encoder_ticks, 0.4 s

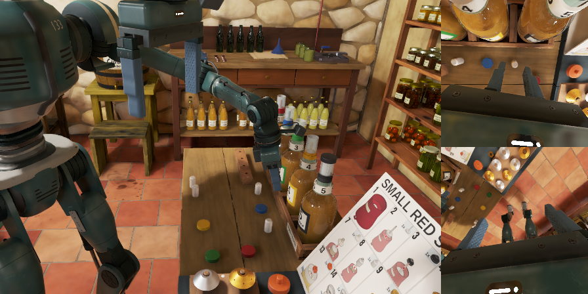R joints 117 13 -97 62 -66 102 -130, 526 -69 508, 0 0 -100, 0 -100 0, 110. L joints 55 45 -61 80 53 -79 54, 566 330 162, 24 11 -96, 41 -91 0, 34. Torso joints 451. Base. Camera 813 -419 655, -44 77 -45, 86 51 3
3385,2196,945,2749,1297,3210,564,110,2670,2560,1358,2957,2654,1146,2663,34,451,0,0,2048

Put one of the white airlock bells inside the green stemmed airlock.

3385,2196,945,2750,1297,3210,564,110,2613,2506,1313,2869,2612,1258,2669,34,451,0,0,2048
